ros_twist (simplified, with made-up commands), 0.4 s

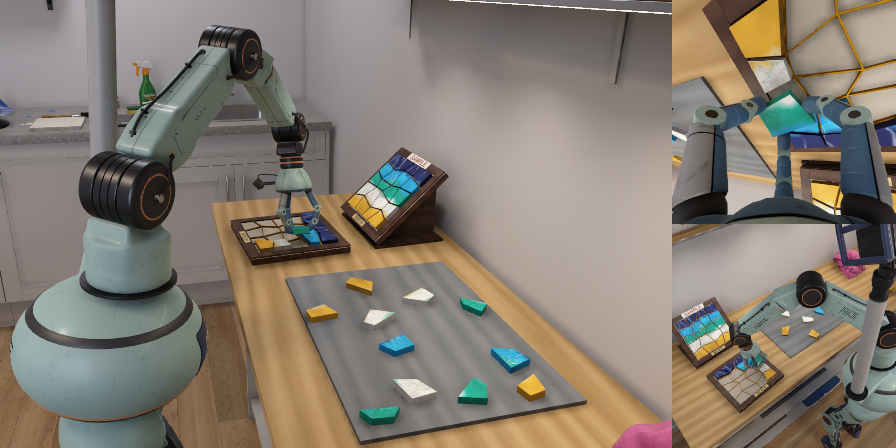R 366 394 71, 1 -27 -96, 75 64 -18, 49, tips 0 -31 146, 27 16 146, -29 17 146. Base. Camera 49 -1074 654, 26 90 -36, 96 -27 1

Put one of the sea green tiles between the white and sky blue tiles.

twist: {linear: {x: 0.000, y: -0.002, z: -0.043}, angular: {x: -0.02, y: -0.02, z: 0.02}}
gripper: {position: 0.034}
thumb: {thumb_x: 0.000, thumb_y: 0.000, thumb_z: 0.000}
index: {index_x: 0.000, index_y: 0.000, index_z: 0.000}
middle: {middle_x: 0.000, middle_y: 0.000, middle_z: 0.000}
cmd_vel: {linear: {x: 0.000, y: 0.000}, angular: {z: 0.000}}
